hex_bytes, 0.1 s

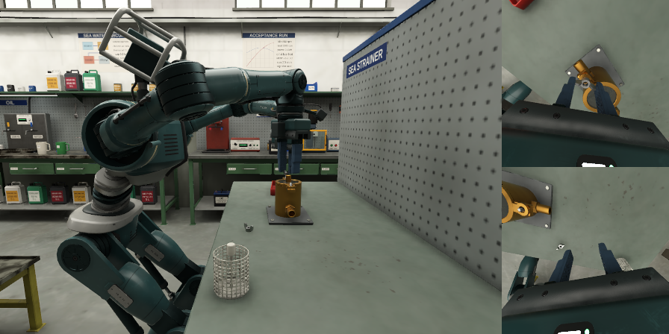R 97 109 680, 0 100 -1, 45 0 -89, 49. L 128 161 953, 1 100 1, 63 0 -78, 37. Base. Camera 315, 0 16 99, 100 0 0

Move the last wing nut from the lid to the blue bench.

8008008008008008008EA800800800800800800C42800800800
